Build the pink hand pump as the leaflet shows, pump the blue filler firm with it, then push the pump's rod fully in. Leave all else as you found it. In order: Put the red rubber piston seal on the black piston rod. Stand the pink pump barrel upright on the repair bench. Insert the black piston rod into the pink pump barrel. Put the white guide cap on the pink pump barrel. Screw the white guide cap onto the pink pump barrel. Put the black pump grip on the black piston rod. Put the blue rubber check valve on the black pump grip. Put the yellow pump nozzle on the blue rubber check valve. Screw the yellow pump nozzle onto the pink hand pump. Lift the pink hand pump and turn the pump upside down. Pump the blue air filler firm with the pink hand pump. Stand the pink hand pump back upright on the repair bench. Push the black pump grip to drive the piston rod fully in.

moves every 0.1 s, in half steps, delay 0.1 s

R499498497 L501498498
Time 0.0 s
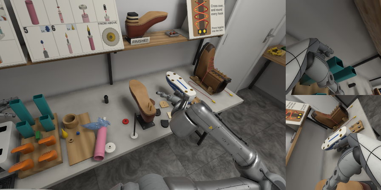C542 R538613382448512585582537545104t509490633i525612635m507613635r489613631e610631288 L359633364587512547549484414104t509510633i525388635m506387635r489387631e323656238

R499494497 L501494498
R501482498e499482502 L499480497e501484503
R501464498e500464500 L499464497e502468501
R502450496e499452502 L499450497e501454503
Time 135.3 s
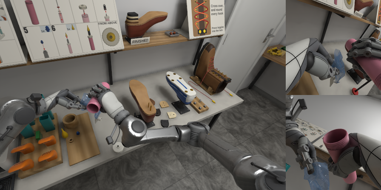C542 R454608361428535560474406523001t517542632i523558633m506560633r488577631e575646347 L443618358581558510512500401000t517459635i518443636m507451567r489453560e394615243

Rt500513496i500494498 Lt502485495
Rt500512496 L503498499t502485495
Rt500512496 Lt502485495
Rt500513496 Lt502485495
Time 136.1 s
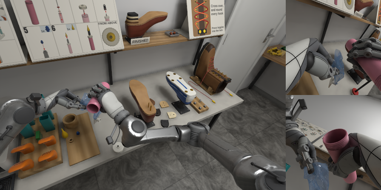C542 R454608361428535560474406523001t517542632i524558633m506560633r488577631e575646347 L443617358581558510512500401000t517459635i518443636m507451567r489453560e394615243

Rt500513496 Lt502485495
Rt501513496 Lt502485495
Rt501513496 Lt502485495
Rt501513496 Lt502485495
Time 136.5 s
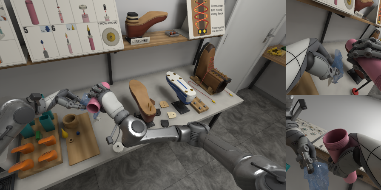C542 R454608361428535560474406523001t517542632i524558633m506560633r488577631e575646347 L443617358581558510512500401000t517459635i518443636m507451567r489453560e394615243

Rt501513496 Lt502485495
Rt501513496 Lt502485495
Rt501513496 Lt502485495
Rt501513496 Lt502485495
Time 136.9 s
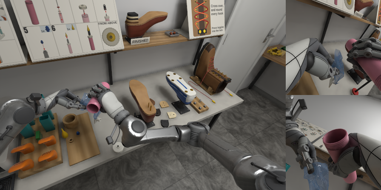C542 R454608361428535560474406523001t517542632i524558633m506560633r488577631e575646347 L443617358581558510512500401000t517459635i518443636m507451567r489453560e394615243

Rt501513496 Lt502485495
Rt501513495 Lt502485495
Rt501513495 Lt502485495
Rt501513496 Lt502485495
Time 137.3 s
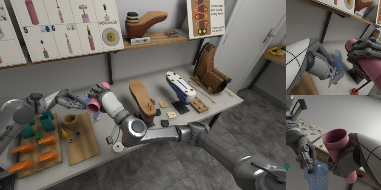C542 R454608361428535560474406523001t517542632i524558633m506560633r488577631e575646347 L443617358581558510512500401000t517459635i518443636m507451567r489453560e394615243

Rt501512496i499493498 Lt502485495
Rt501512496 Lt502485495
Rt501513496 Lt502485495
Rt501513496 Lt502485495
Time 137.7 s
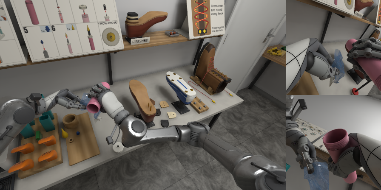C542 R454608361428535560474406523000t517542631i524558633m506560633r488577631e575646347 L443617358581558510512500401000t517459635i518443636m507451567r489453560e394615243

Rt501513496 Lt502485495
Rt501513496 Lt502485495
Rt501513496 Lt502485495
Rt501513496 Lt502485495
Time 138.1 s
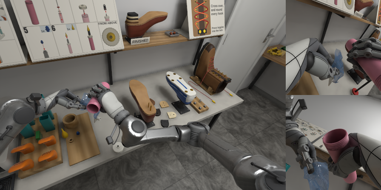C542 R454608361428535560474406523001t517542632i524558633m506560633r488577631e575646347 L443617358581558510512500401000t517459635i518443636m507451567r489453560e394615243

Rt501513496 Lt502485495
Rt501513496 Lt502485495
Rt501513496 Lt502485495
Rt501513496r501497500 Lt502485495
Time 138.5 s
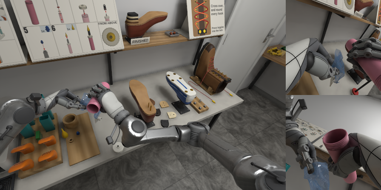C542 R454608361428535560474406523001t517542632i524558633m506560633r488577631e575646347 L443617358581558510512500401000t517459635i518443636m507451567r489453560e394615243

Rt501513496 Lt502485495
Rt501513496 Lt502485495
Rt501513496r500496499 Lt502486495
Rt501513496 Lt502486495
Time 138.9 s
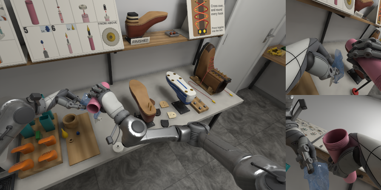C542 R454608361428535560474406523001t517542632i524558633m506560633r489577632e575646347 L443617358581558510512500401000t517459635i518443636m507451567r489453560e394615243

Rt501513496 Lt502486495
Rt501513496i498493497 Lt502485495
Rt501513496 Lt502485495
Lt502485495
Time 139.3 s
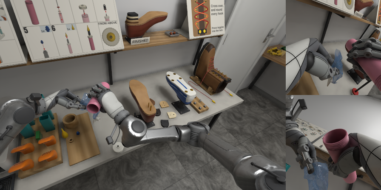C542 R454608361428535560474406523001t517542632i524558633m506560633r489577632e575646347 L443617358581558510512500401000t517459635i518443636m507451567r489453560e394615243

Rt502513495i500494498 Lt502485495
Lt502485495
Lt502485495
Lt502485495
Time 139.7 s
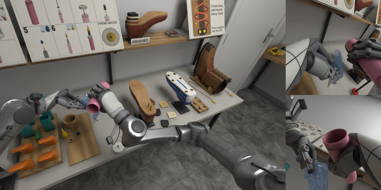C542 R454608361428535560474406523000t517542631i524557632m506560633r489577631e575646347 L443617358581558510512500401000t517459635i518443636m507451567r489453560e394615243

Lt502486495
Lt502486496
Lt502486496
Lt502486496
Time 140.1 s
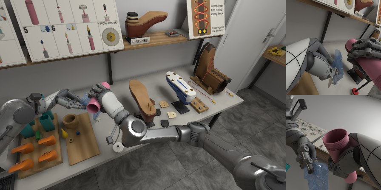C542 R454608361428535560474406523000t517542631i524557632m506560633r489577631e575646347 L443617358581558510512500401000t517458635i518443636m507451567r489453560e394615243

Lt502486495
Lt502486495
Lt502486495
Lt502486495
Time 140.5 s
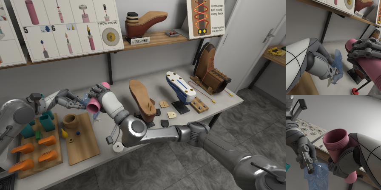C542 R454608361428535560474406523000t517542631i524557632m506560633r489577631e575646347 L443617358581558510512500401000t517458635i518443636m507451567r489453560e394615243

Lt502486495
Lt502486496
Lt502486496
Lt502486496
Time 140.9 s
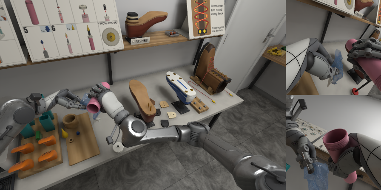C542 R454608361428535560474406523000t517542631i524557632m506560633r489577631e575646347 L443617358581558510512500401000t517458635i518443636m507451567r489453560e394615243

Lt502486495
Lt502486495
Lt502486495
Lt502486495
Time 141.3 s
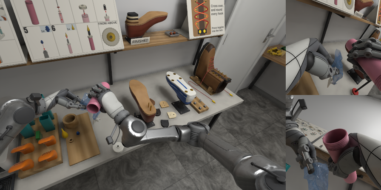C542 R454608361428535560474406523000t517542631i524557632m506560633r489577631e575646347 L443617358581558510512500401000t517458635i518443636m507451567r489453560e394615243

Lt502486495
Lt502486495
Lt502486495
Lt502486495
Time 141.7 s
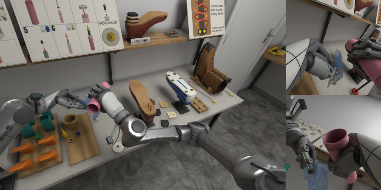C542 R454608361428535560474406523000t517542631i524557632m506560633r489577631e575646347 L443617358581558510512500401000t517458635i518443636m507451567r489453560e394615243

Lt502486495
Lt502486495
Lt502486495
Lt502486495
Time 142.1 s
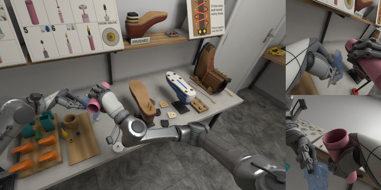C542 R454608361428535560474406523000t517542631i524557632m506560633r489577631e575646347 L443617358581558510512500401000t517458635i518443636m507451567r489453560e394615243

Lt502486495
Lt502485495
Lt502485495
Lt502485495
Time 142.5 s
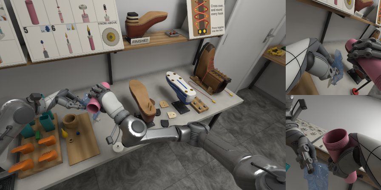C542 R454608361428535560474406523000t517542631i524557632m506560633r489577631e575646347 L443617358581558510512500401000t517459635i518443636m507451567r489453560e394615243

Lt502485495
Lt502485495
Lt502485495
Lt502485495
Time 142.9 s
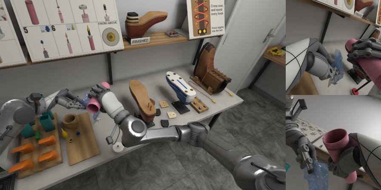C542 R454608361428535560474406523000t517542631i524557632m506560633r489577631e575646347 L443617358581558510512500401000t517459635i518443636m507451567r489453560e394615243

Lt502485495
Lt502485495
Lt502485495
Lt502485495
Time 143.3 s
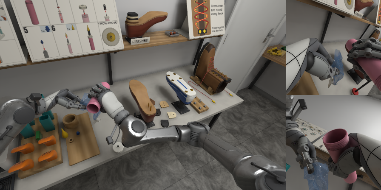C542 R454608361428535560474406523000t517542631i524557632m506560633r489577631e575646347 L443617358581558510512500401000t517459635i518443636m507451567r489453560e394615243

Lt502485495
Lt502485495
Lt502485495
Lt502486496
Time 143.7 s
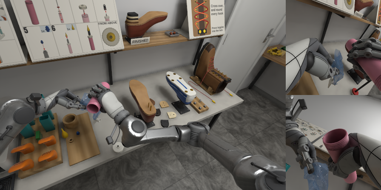C542 R454608361428535560474406523000t517542631i524557632m506560633r489577631e575646347 L443617358581558510512500401000t517459635i518443636m507451567r489453560e394615243

Rt503512497r499496499 Lt502486496
Lt502486495
Lt502486495
Lt502486495
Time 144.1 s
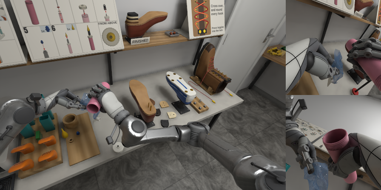C542 R454608361428535560474406523000t517542632i524557632m506560633r488577631e575646347 L443617358581558510512500401000t517459635i518443636m507451567r489453560e394615243

Lt502485495
Lt502485495
Lt502486495
Lt502486495
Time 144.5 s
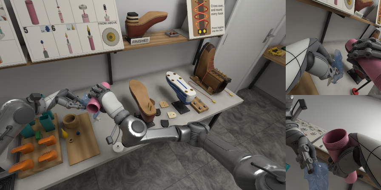C542 R454608361428535560474406523000t517542632i524557632m506560633r488577631e575646347 L443617358581558510512500401000t517458635i518443636m507451567r489453560e394615243

Lt502486495
Lt502486495
Lt502486495
Lt502486495
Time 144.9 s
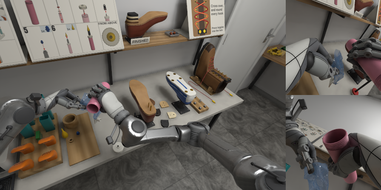C542 R454608361428535560474406523000t517542632i524557632m506560633r488577631e575646347 L443617358581558510512500401000t517458635i518443636m507451567r489453560e394615243

Lt502486496
Lt502486496
Rt504513495r500497499 Lt502486496
Lt502486495
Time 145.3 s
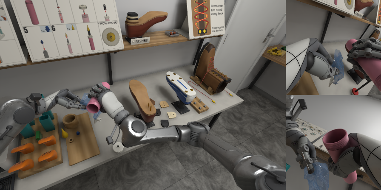C542 R454608361428535560474406523000t517542632i524557632m506560633r488577631e575646347 L443617358581558510512500401000t517458635i518443636m507451567r489453560e394615243

Lt502486495
Rt503512496 Lt502486495
Lt502486495
Lt502485495
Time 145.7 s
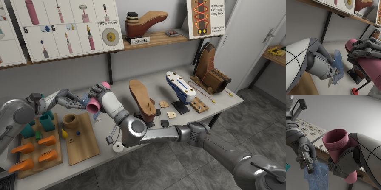C542 R454608361428535560474406523000t518543631i524557632m506560633r488577631e575646347 L443617358581558510512500401000t517459635i518443636m507451567r489453560e394615243

Lt502485495
Lt502485495
Lt502485495
Lt502485495
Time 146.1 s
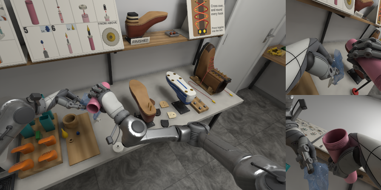C542 R454608361428535560474406523000t517542631i524557632m506560633r488577631e575646347 L443617358581558510512500401000t517459635i518443636m507451567r489453560e394615243

Lt502485495
Lt502485495
Lt502486495
Lt502486495
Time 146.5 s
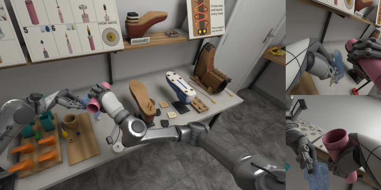C542 R454608361428535560474406523000t517542631i524557632m506560633r488577631e575646347 L443617358581558510512500401000t517459635i518443636m507451567r489453560e394615243

Lt502486495
Lt502486495
Lt502486495
Lt502486496
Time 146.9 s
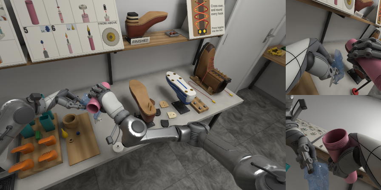C542 R454608361428535560474406523000t517542631i524557632m506560633r488577631e575646347 L443617358581558510512500401000t517458635i518443636m507451567r489453560e394615243

Lt502486496
Lt502486496
Lt502486495
Lt502486495
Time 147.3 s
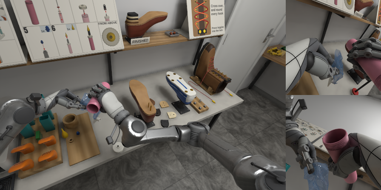C542 R454608361428535560474406523000t517542631i524557632m506560633r488577631e575646347 L443617358581558510512500401000t517458635i518443636m507451567r489453560e394615243

Lt502486495
Lt502486495
Lt502485495
Lt502486495
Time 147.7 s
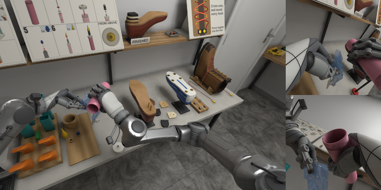C542 R454608361428535560474406523000t517542631i524557632m506560633r488577631e575646347 L443617358581558510512500401000t517458635i518443636m507451567r489453560e394615243

R505498498 Lt502486495
R511496501 Lt502486495
R522494501e517496506 Lt502486495
R534490503499500502500e527494508 Lt502486495
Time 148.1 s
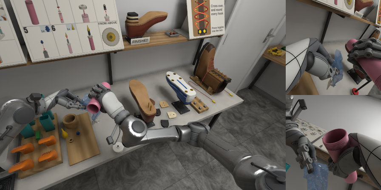C542 R454608361428535560474406523000t517542631i524557632m506560633r488577631e576646347 L443618358581558510512500401000t517458635i518443636m507451567r489453560e394615243

R542488504496502503500e532498506 Lt502486496
R544488505489506504500e525506498 Lt502486496
R541490506481510509500e509514491 L503498499t502486496
R531494505467514513500t504515495i498492497m500499499 L502498501501502503500t502486495
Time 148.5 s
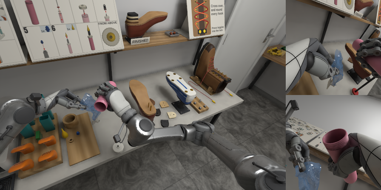C542 R462606362429535560476407526000t517542631i524557632m506560633r488577631e581646348 L443617358581558510512500401000t517458635i518443636m507451567r489453560e394615243

R521494507459520516500t504517494i498491496m500498499r500496499 L503498504500506504500t502486495
R516496508454524518500t504520492i498489495m500497499 L503498508501510507500t502486495
R516496508451524519500e434528462 L504498511503514512500t502486495
R516498508451524519500i499491497e431522463 L504496515504518515500t502485495
